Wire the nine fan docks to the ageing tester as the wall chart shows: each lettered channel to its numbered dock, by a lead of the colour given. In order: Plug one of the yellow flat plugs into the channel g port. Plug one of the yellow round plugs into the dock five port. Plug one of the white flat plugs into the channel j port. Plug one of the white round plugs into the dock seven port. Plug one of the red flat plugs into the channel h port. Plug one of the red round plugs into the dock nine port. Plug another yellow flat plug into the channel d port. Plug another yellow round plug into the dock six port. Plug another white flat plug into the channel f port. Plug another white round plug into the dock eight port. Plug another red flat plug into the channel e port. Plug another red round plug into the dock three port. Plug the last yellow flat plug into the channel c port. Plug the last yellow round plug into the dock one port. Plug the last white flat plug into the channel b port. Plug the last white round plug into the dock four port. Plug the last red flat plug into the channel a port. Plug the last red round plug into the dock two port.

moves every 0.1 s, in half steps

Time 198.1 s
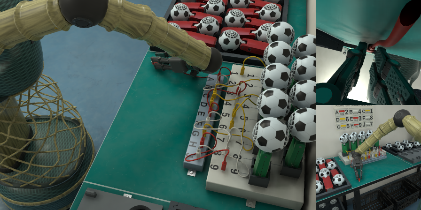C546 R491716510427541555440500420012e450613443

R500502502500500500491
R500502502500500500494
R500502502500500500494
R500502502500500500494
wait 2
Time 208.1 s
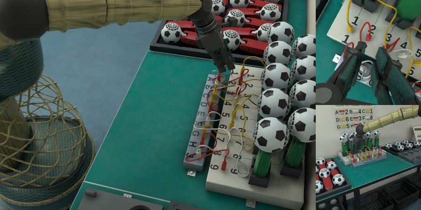C546 R545689471542591496489501401021e426598411

Re508558457
Re510560459
Re509560463
R500500502500500498540e508558467
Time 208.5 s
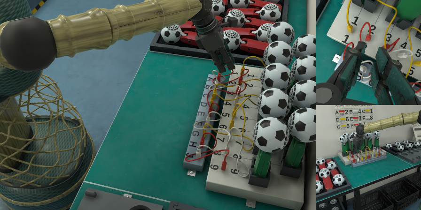C546 R545689471542591496489501401021e428611402

R481480495501504496540e484518472
R452454484501510494540
R430442475502512490540
R424452467504514491540e429476446
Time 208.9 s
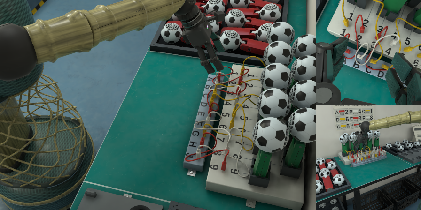C546 R534680466547588494482503402084e419610394

R423466459504516491536e427488443
R424470455502516490500e425492445
R421468454502516490500e424496447
R420470456504516493500e424500449
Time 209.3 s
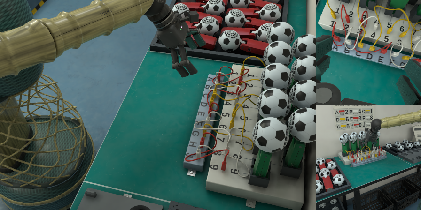C546 R517673456553584490471508405112e403608381

R421472452504516493500e421506450
R423472453502516490500e421514450
R422470455502516490500e423518453
R422470455502516492500e424520457
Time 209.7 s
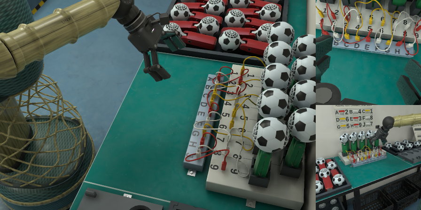C546 R500666446558580486460513409112e385611369

R430474458501514494500e429522462
R437478462501512496500e438526467
R448480469500508498500
R459482476500506498500
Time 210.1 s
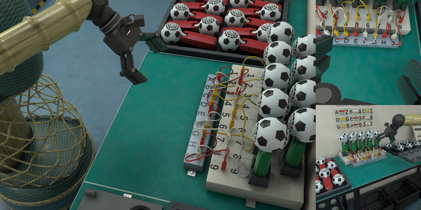C546 R487661438560578483454516412112e370617361

R475490486500504498500
R491498496500502500500
hold
hold
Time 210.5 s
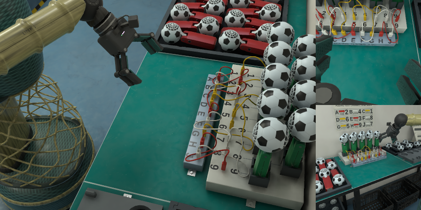C546 R485661436560578482453516413112e367619360

R500498502
hold
hold
R501500502
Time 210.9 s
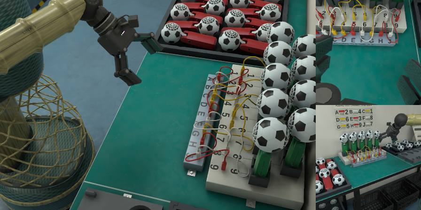C546 R485660436560578482453516413112e367619360

hold
hold
hold
hold
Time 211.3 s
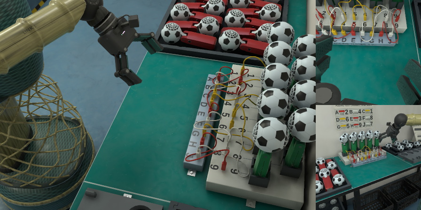C546 R485660436560578482453516413112e367618360

done
